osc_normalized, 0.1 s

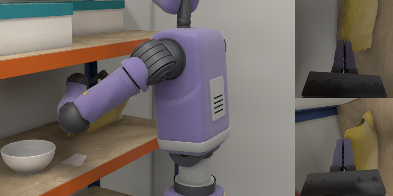R 444 -311 947, 73 -34 -59, -61 6 -79, 1. L 452 -26 946, 59 -67 -45, -58 4 -81, 2. Camera -551 1138 1289, 52 -83 -22, -85 -53 0

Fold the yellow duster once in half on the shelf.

[-0.082, -0.001, -0.090, 0.020, 0.103, 0.019, 0.91, -0.086, 0.001, -0.090, 0.008, 0.099, 0.008, 0.89]
